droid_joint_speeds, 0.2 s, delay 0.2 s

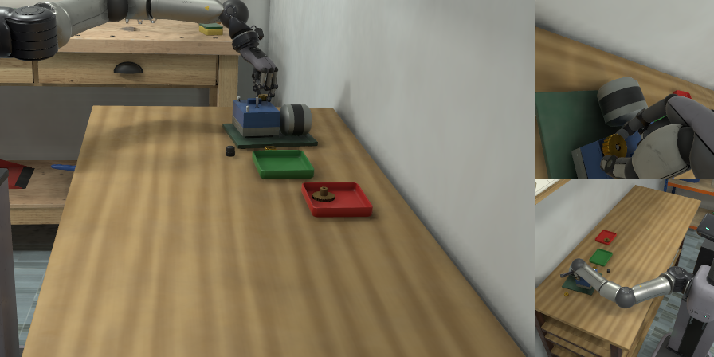R joints 99 21 -90 84 61 -56 37, 209 -655 87, 0 0 -100, -71 -70 -1, 10, tips 11 24 104, 13 56 105, 6 37 54, -8 35 48. Torso joints 714. Base. Camera -1633 -619 549, 94 -3 -34, -1 -100 4

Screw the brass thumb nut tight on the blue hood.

[0.11, 0.87, -0.05, -1.52, -0.07, -1.41, 1.89, 1.00, 0.000, 0.000, 0.000, 0.000, 0.000, 0.000, 0.000, 0.002, -0.006, 0.000, 0.005, -0.006, -0.014, 0.000, 0.000, 0.00]
